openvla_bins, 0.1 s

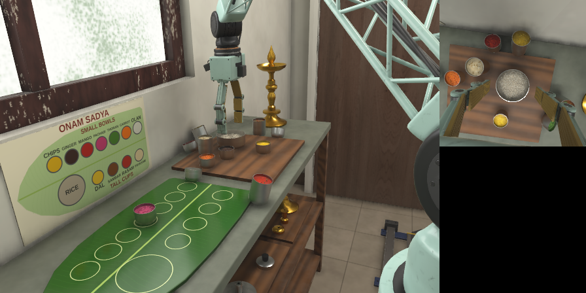R 39 -82 1268, 5 94 34, 45 -33 83, 126. Base. Camera 456, -5 -94 -34

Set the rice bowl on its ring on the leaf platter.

128 135 131 128 128 128 183 128 128 128
